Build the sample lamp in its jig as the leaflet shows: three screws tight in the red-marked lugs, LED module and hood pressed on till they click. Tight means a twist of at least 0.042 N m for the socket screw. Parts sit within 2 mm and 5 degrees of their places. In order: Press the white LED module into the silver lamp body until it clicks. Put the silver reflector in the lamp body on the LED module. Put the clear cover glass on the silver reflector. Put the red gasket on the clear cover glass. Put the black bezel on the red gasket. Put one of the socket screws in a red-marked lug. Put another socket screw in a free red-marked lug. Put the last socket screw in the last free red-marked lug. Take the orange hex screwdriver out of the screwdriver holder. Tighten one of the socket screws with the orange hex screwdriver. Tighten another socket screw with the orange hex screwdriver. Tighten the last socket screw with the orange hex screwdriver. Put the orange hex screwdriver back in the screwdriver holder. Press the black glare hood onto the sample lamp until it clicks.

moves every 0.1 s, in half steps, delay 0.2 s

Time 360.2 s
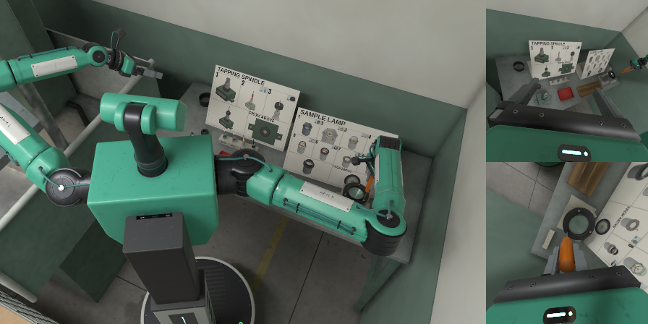C554 R611802445501600500488500599025e581727359 L412737526575559530554473420110e297691452

R501500498501610498500e501504503
R499500497501608498500
R501500498501608498500e501504498
R501500498502608496500
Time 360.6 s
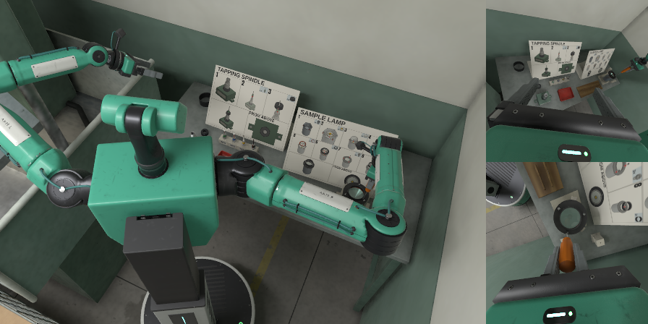C554 R611802445500600500565500576025e581727359 L412736526575559530554473420110e297692451

R501500498501610498500e501500503
R499500497501610498500
R499500497501608498500e501502503
R500500496501608498500
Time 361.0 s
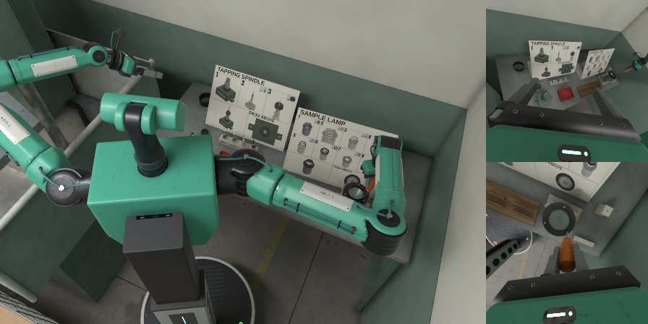C554 R611802445500600500600500504025e581727359 L412737526575559530554473420110e297691452

R500500496501608498500e501500503
R500500496501610498500
R498500495501608498500e499500497
R498500495501608498500
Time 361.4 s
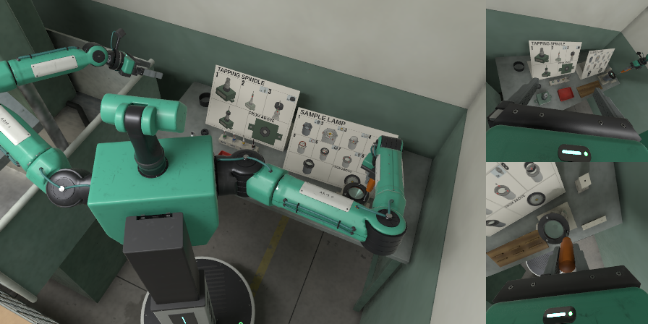C554 R611802445500600500571500429025e581727359 L412736526575559530554473420110e297691452

R498500495499610497500e502500505
R498500495498610499500
R498500495500610500500e502498505
R496500494500608500500e502502505
